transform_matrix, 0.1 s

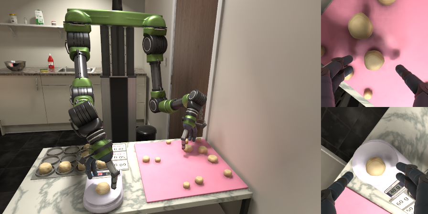R 752 -83 95, 0 0 -100, -71 -71 0, 85, tips 0 -52 146, 12 51 147, -12 51 147. L 485 332 59, 0 0 -100, 71 -71 0, 85, tips 0 51 145, 12 -51 146, -12 -51 147. Base. Camera 1361 -34 563, -92 22 -32, 22 97 4
right matrix: 0.708 -0.706 -0.001 0.752 -0.706 -0.708 0.001 -0.083 -0.002 0.000 -1.000 0.095; gripper: 0.085; thumb: 0.000 -0.052 0.146; index: 0.012 0.051 0.147; middle: -0.012 0.051 0.147
left matrix: 0.707 0.707 -0.001 0.485 0.707 -0.707 0.001 0.332 0.000 -0.002 -1.000 0.059; gripper: 0.085; thumb: 0.000 0.051 0.145; index: 0.012 -0.051 0.146; middle: -0.012 -0.051 0.147
base: 0.000 0.000 0.000

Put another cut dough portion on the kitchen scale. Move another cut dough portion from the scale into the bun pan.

right matrix: 0.708 -0.706 0.000 0.752 -0.706 -0.708 0.002 -0.085 -0.001 -0.001 -1.000 0.069; gripper: 0.064; thumb: 0.000 -0.040 0.146; index: 0.012 0.039 0.147; middle: -0.012 0.039 0.147
left matrix: 0.706 0.708 -0.001 0.485 0.708 -0.706 0.000 0.332 0.000 -0.001 -1.000 0.032; gripper: 0.061; thumb: 0.000 0.038 0.145; index: 0.012 -0.038 0.146; middle: -0.012 -0.038 0.147
